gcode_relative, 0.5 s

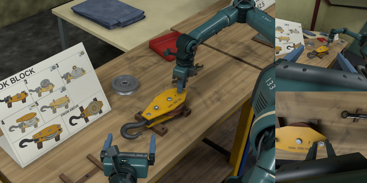R 442 -171 88, 1 0 -100, -6 -100 0, 28. L 438 319 261, 28 -96 -7, -95 -29 7, 110. Base. Camera 140 946 996, 31 -71 -63, -91 -40 0

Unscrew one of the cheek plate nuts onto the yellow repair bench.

T1 G91 G1 X0.1 Y-0.2 Z-0.2 A0.5 B0.5 C-60.4 S0.0
